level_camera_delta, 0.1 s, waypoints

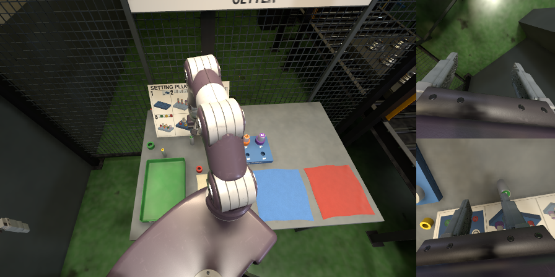R -49 784 540, 1 100 1, -100 1 -7, 52. L -619 644 40, 0 100 0, -73 0 -68, 94. Base. Head -43 57. Camera 906, 0 84 54, 100 0 0

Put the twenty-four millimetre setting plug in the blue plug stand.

R458502502500501501500 L500500500500500500500 B500500500 E504501
